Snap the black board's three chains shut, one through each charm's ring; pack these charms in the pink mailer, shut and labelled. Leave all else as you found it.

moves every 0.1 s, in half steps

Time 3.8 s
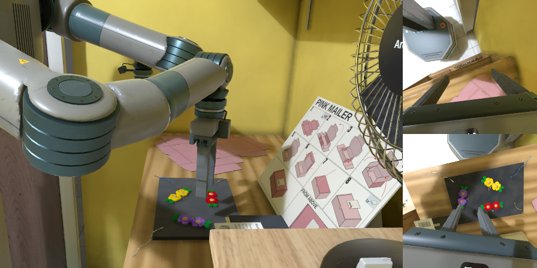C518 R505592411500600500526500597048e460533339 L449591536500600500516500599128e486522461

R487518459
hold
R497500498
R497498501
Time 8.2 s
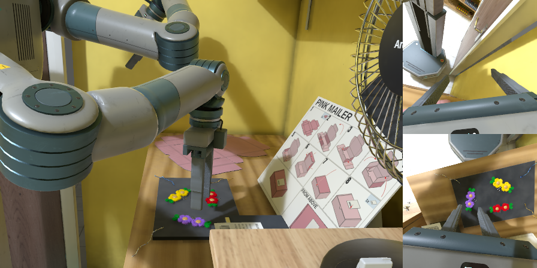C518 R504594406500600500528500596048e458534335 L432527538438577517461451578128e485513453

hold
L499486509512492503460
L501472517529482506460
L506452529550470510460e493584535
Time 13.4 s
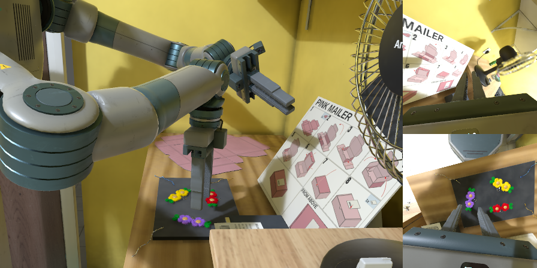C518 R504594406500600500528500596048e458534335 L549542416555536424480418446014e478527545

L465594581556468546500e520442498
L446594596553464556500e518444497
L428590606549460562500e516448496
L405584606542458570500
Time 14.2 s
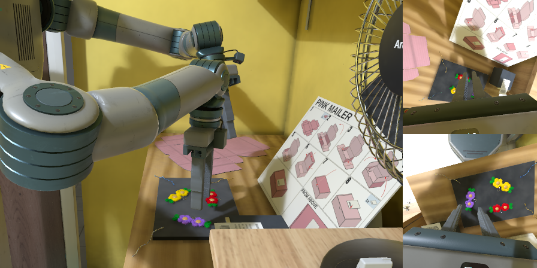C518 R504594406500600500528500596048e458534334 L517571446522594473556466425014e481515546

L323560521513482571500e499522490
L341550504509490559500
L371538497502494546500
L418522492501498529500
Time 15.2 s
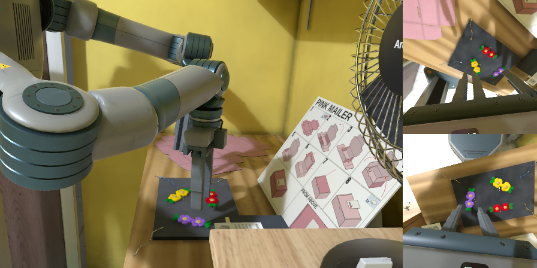C518 R504594406500600500528500596048e458534335 L489580448488597478569492428014e480520545

hold
L498496496
hold
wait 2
R497512501 L496500488507502504500
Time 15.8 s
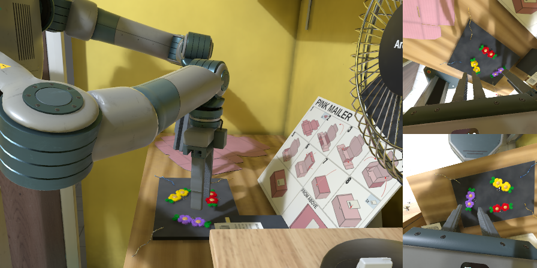C518 R504594406500600500528500596048e458534335 L489580447488597478569492428014e480520545

R497526501 L495502481515504507500
R497526501 L495502481515504507500
hold
hold
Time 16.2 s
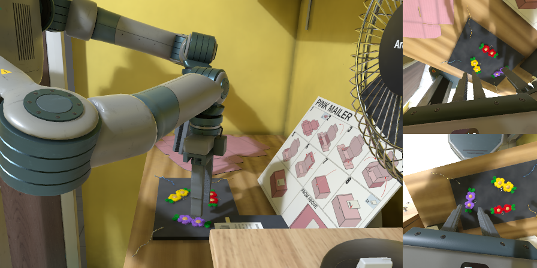C518 R504598406500600500528500596048e457536335 L489580445485598485568500426014e484520538

hold
R497498501500502500500
hold
hold
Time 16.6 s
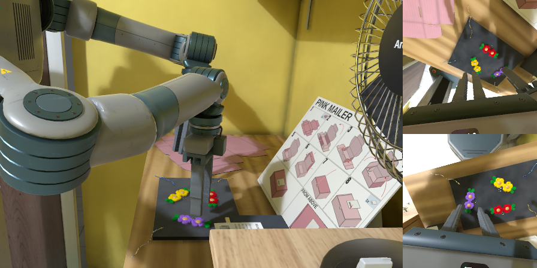C518 R504598406500600500529500596048e457536335 L489580445485598486567500426014e484520538

hold
R498518496
R497536493501498498500
R497542493e487528502
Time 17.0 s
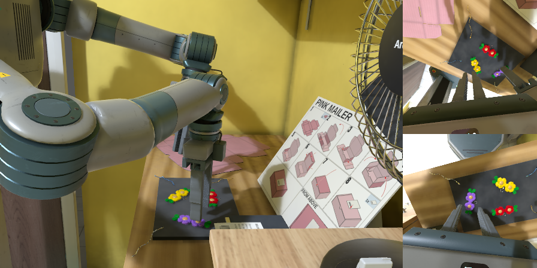C518 R504600405500600500529500596048e457537335 L489580445485598485567500426014e484520538

R499536495
R499528497500500500500
R498524499
R497516501
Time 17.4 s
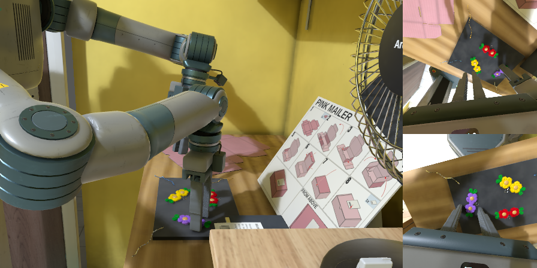C518 R504606405500600500528500596048e455541335 L489580445485598486567500426014e484520538

R497508501
hold
hold
R498502499
R498504499
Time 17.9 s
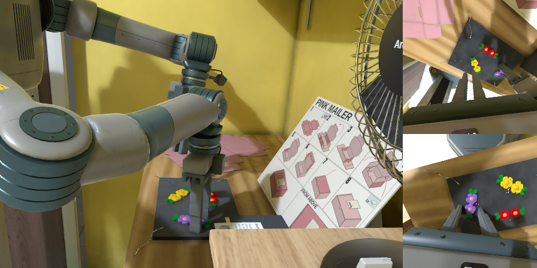C518 R504607405500600500528500596048e455541335 L489580445485598486567500426014e484520538

hold
hold
R498500499500500500497
hold
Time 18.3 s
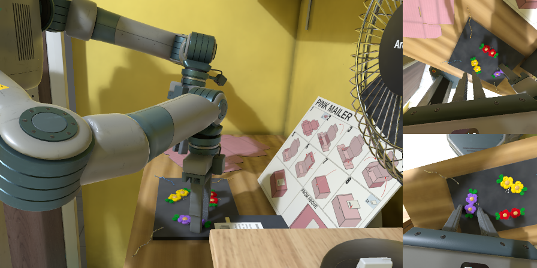C518 R504607405500600500528500596046e455541335 L489580445485598485567500426014e484520538

R498498499500500500497
hold
R497498501500500500497
hold
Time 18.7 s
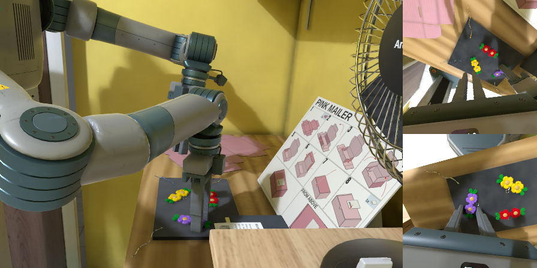C518 R504607405500600500528500596040e455541335 L489580445485598486567500426014e484520538

R497498501500500500497
hold
R498498499500500500497
R498494499
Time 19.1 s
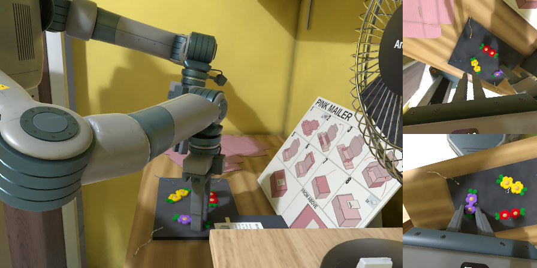C518 R504607405500600500528500596034e455541335 L489580445485598485567500426014e484520538

R498478499501500498497
R501456498501504498500 L497500498
R516432493499518495500 L495510485
R534416486498536492500 L491520469
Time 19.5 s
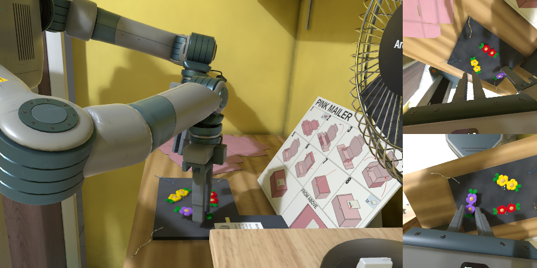C518 R505600404502600500534500594032e456539334 L489581444485598486567500426014e484520537

R554404477498554487497 L490530454499500502500
R565400469499566483496 L488534446
R575402457498574480509 L488536439497498501500
R581410448498578480497 L486536435
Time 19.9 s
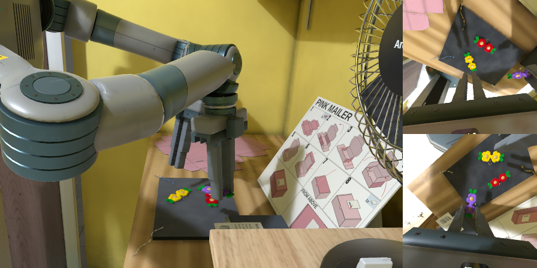C518 R517584399510599497566496575030e459531334 L487587435484597485568500426014e486524530

R586426440497580477500e518448497 L486534431
R588442436498582473500e515454498 L485530425
R589456435497584470500 L486530423501500498500
R587466438501584468500 L484528422
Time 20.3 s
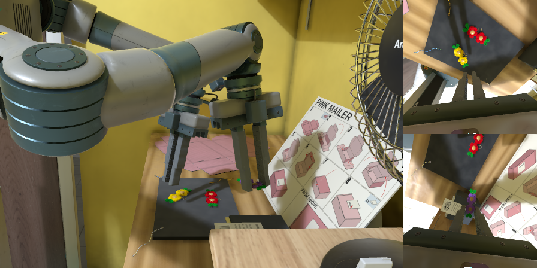C518 R532575388521597488592485536028e462524333 L485593422484598485568500427014e487529519

R586468440502582466500 L485530421
R585470441504580463500 L485530421
R585470441505580461500 L487530422501502498500
R585470441507578458500 L487528422e500512418
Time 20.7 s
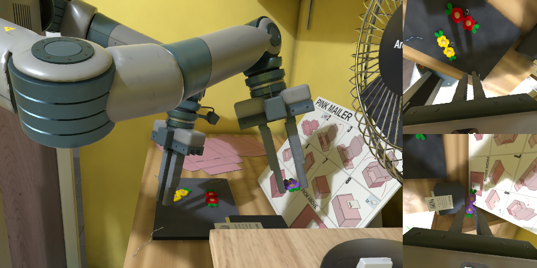C518 R547570378532592477593465490028e463522336 L483598409484598486567500426014e488533505

R586472440508576456500 L486528423
R583474445510570457500e511490521 L487526429
R559482461508550467500e510488515 L491518450
R531488479 L495508474
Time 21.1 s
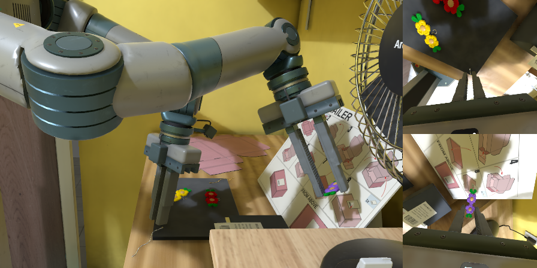C518 R559566369541586468573448456028e465520339 L481603398484598486567500426014e488535493

hold
L496498500500500500500
L497498501
R497500501498500499500
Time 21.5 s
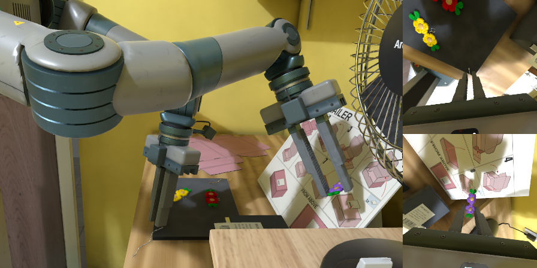C518 R560566369542585468572447454028e465520339 L481603397484598486567500426014e487535491

hold
hold
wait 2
R498496503 L498498503
hold
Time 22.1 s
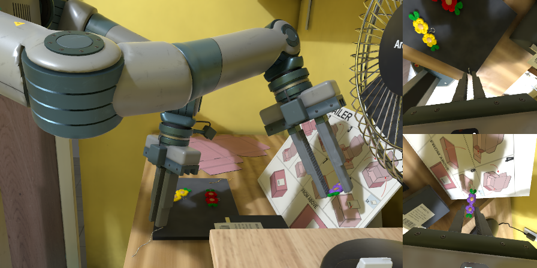C518 R560566369542584467571447455028e465520339 L481603397484598486567500426014e488535491

L498498503
R496498502
hold
hold
hold
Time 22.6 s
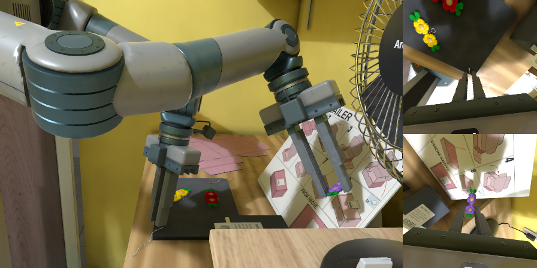C518 R560566369542584467571447455028e465520339 L481603398484598486567501426014e488535492

L497510501500504500500
L497520501500506500500
L497526501
L499522502
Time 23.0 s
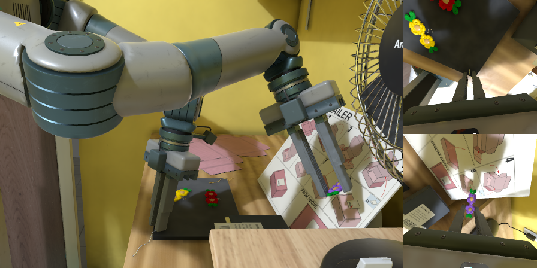C518 R560566369542584467571447455028e465520339 L481605398484598487565501424014e487536491

L499514502499502497500
hold
hold
L497502501500500500500
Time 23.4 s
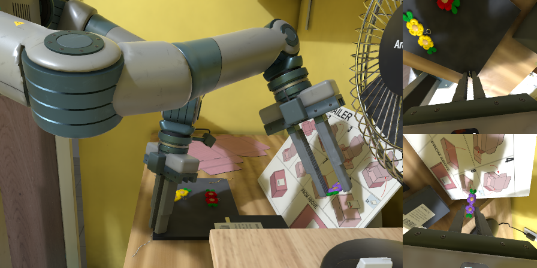C518 R560566369542584467571447455028e465520339 L481607398485598487565500424013e487537491

hold
hold
L497500501500500500487
hold
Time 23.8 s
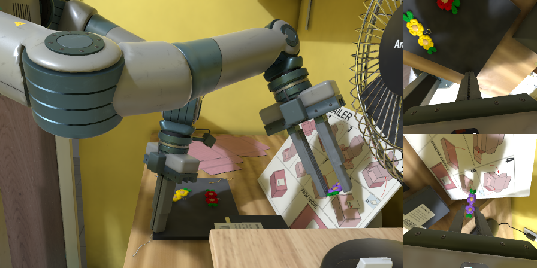C518 R560566369542584467571447455028e465520339 L481607398484598487565500424002e487537491

hold
hold
hold
hold
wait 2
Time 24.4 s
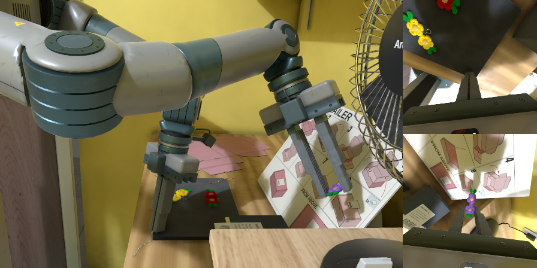C518 R560566369542584467571447455028e465520339 L481607398484598487565500424002e487537491

L497494501
L497480498
L488466488
L476454474
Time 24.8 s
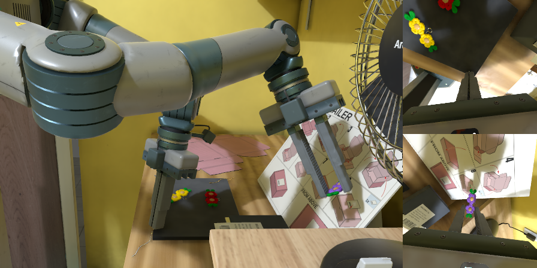C518 R560566369542584467571447455028e465520339 L480604397484598487565500424002e487536491

L472444469
L476432474
L486420484
L493414496
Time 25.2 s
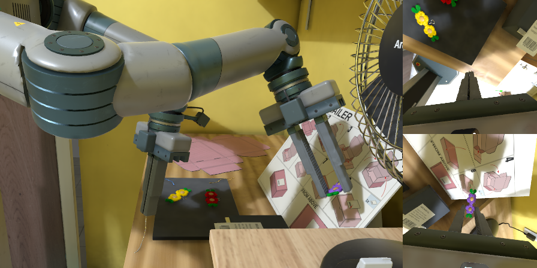C518 R560566369542584467571447455028e465520339 L477592392485598487565500424002e489531486

L496412500
L497410501
R484496504504500498500 L506422513495498504500
R459494510508500495500 L522444532486494508500
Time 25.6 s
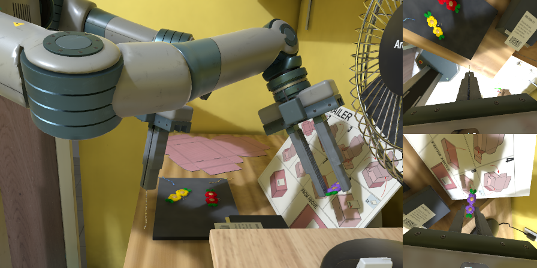C518 R559566370543585468571447454028e465520339 L477579393484598485565499424002e491523486

R435494514511500493500 L536464552477488512500
R422492516513500489500 L547476561471486513500
R419494514513500489500 L550480563470486515500
R415498509514502488500 L555484559471486517500
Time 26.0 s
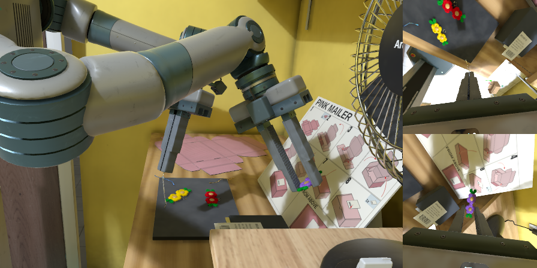C518 R548565372547584473568446451028e459525329 L484575402479593471570494429002e490526504

R408504509513502487500e455524440 L562482552471486520500
R400512514510500487500e455516440 L569482544472488523500
R393522526506498487500e463514454 L572476532475488522500
R392530540498498487500e478502470 L575472520478490521500
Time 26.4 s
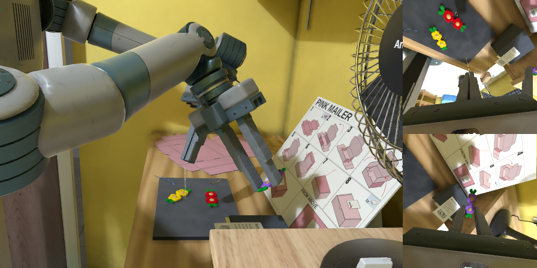C518 R530568375555581478563443448028e451528319 L497571410469583453577493437002e487530519

R396540547493498489500e498482487 L569470509480490521500
R403546549487498490500e519464507 L562472502481492519500
R414552549486500489500e533464527 L552478499483494516500
R423556547482500487500e542472547 L545482499484494514500
